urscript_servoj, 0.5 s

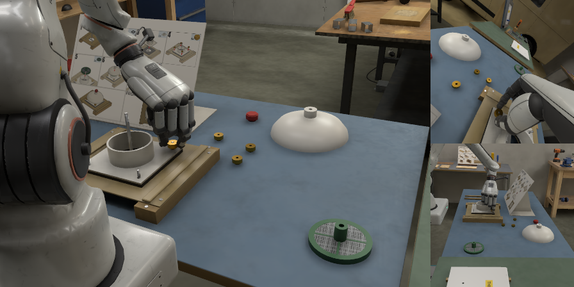R joints -29 23 113 -55 82 118, 499 105 71, 0 1 -100, -7 -100 -1, 6, tips 16 46 178, 27 84 179, 9 63 99, -14 58 88, -30 57 80. Torso joints 522. Base. Camera -228 -405 526, 77 43 -47, 46 -89 -4
servoj([-0.5030, 0.4024, 1.9719, -0.9659, 1.4284, 2.0575])
rq_move(244)
set_thumb([0.016, 0.046, 0.178])
set_index([0.027, 0.084, 0.179])
set_middle([0.009, 0.063, 0.099])
set_ring([-0.014, 0.058, 0.088])
set_little([-0.030, 0.057, 0.080])
set_torso([0.522])
set_base([0.000, 0.000, 0.0000])

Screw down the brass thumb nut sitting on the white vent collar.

servoj([-0.5024, 0.4027, 1.9699, -0.9657, 1.4281, 2.0571])
rq_move(233)
set_thumb([0.024, 0.042, 0.177])
set_index([0.022, 0.089, 0.178])
set_middle([0.009, 0.063, 0.098])
set_little([-0.030, 0.058, 0.080])
set_base([0.000, 0.000, 0.0003])
